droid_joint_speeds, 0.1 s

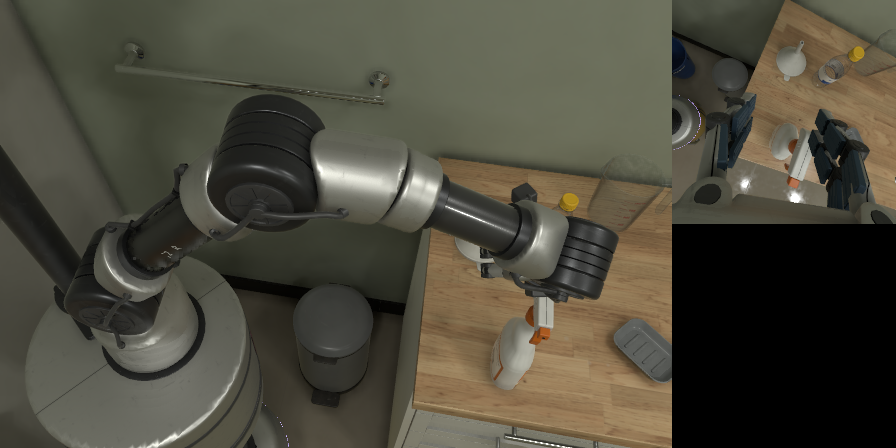R joints 48 34 81 34 67 69, 492 -322 341, 40 32 -86, 73 -67 9, 72. Torso joints 221. Camera 0 -473 1069, 38 43 -82, 75 -66 0

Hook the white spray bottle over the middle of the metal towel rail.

[-0.22, 0.16, -0.42, -0.70, 0.08, 0.66, 0.40, 0.000]
